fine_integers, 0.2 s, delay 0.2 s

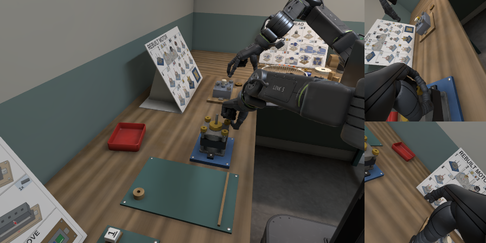R 451 -121 173, 0 0 -100, 98 18 0, 81, tips 13 -11 103, 20 88 105, 6 90 105, -8 34 56, -18 33 50. L 458 121 87, 19 10 -98, -46 89 0, 0, tips 15 -33 89, 17 -46 91, 5 -38 52, -8 -36 46, -19 -35 42. Base. Camera 437 775 482, 23 -83 -51, -96 -27 2
45113,-12060,17279,-20113,-24092,-24,8060,1267,-1058,10322,2030,8804,10469,560,9001,10520,-841,3394,5568,-1791,3253,4984,45820,12082,8651,-7009,28443,755,0,1496,-3306,8901,1659,-4563,9134,531,-3813,5219,-837,-3600,4634,-1864,-3514,4214,0,0,0

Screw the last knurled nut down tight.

45281,-11795,17236,-20120,-24096,12,8060,1271,-1058,10323,2046,8922,10424,565,8999,10520,-843,3398,5582,-1762,3259,4919,45421,10108,8662,-9158,27934,979,1751,1348,-1815,9034,1474,-5998,9157,533,-3641,6152,-827,-3451,5230,-1718,-3288,4954,19,35,11
